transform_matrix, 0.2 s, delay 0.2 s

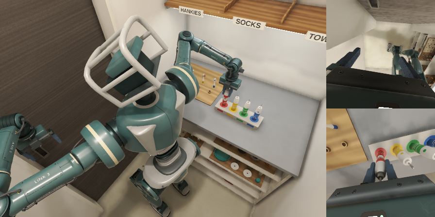R -40 -525 136, 1 0 -100, -99 -11 -1, 27. L 311 402 251, 0 0 -100, 0 -100 0, 110. Base. Camera -375 241 943, 51 -40 -76, -69 -72 -9
right matrix: 0.107 -0.994 0.005 -0.040 -0.994 -0.107 0.003 -0.525 -0.002 -0.005 -1.000 0.136; gripper: 0.027
left matrix: 1.000 0.002 0.002 0.311 0.002 -1.000 0.000 0.402 0.002 0.000 -1.000 0.251; gripper: 0.110
base: 0.000 0.000 0.000

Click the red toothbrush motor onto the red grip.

right matrix: 0.106 -0.994 0.024 -0.039 -0.988 -0.108 -0.114 -0.522 0.116 -0.011 -0.993 0.130; gripper: 0.000
